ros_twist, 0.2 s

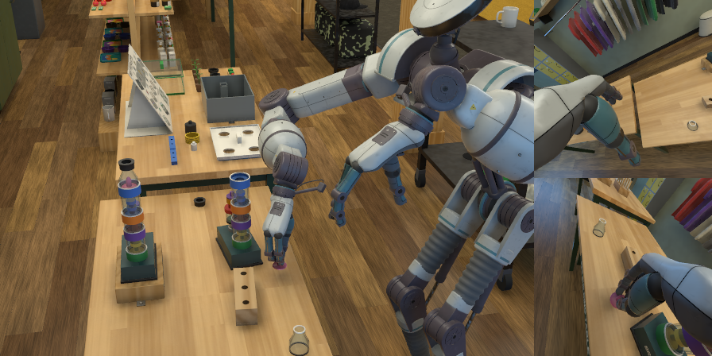R 600 -48 68, 0 0 -100, 80 61 0, 1, tips 21 46 153, 34 72 154, 9 62 154. L 662 458 503, 1 0 -100, -100 0 -1, 119, tips 22 14 152, 30 -130 154, 6 -130 154. Base. Camera 1311 1374 1123, -38 -81 -45, -90 43 -1

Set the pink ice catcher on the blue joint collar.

right_twist: {linear: {x: 0.003, y: -0.008, z: 0.190}, angular: {x: 0.00, y: 0.00, z: -0.02}}
right_gripper: {position: 0.000}
right_thumb: {thumb_x: 0.000, thumb_y: 0.000, thumb_z: 0.000}
right_index: {index_x: 0.000, index_y: 0.000, index_z: 0.000}
right_middle: {middle_x: 0.000, middle_y: 0.000, middle_z: 0.000}
left_twist: {linear: {x: 0.000, y: 0.000, z: 0.000}, angular: {x: 0.00, y: 0.00, z: 0.00}}
left_gripper: {position: 0.119}
left_thumb: {thumb_x: 0.000, thumb_y: 0.000, thumb_z: 0.000}
left_index: {index_x: 0.000, index_y: 0.000, index_z: 0.000}
left_middle: {middle_x: 0.000, middle_y: 0.000, middle_z: 0.000}
cmd_vel: {linear: {x: 0.000, y: 0.000}, angular: {z: 0.00}}
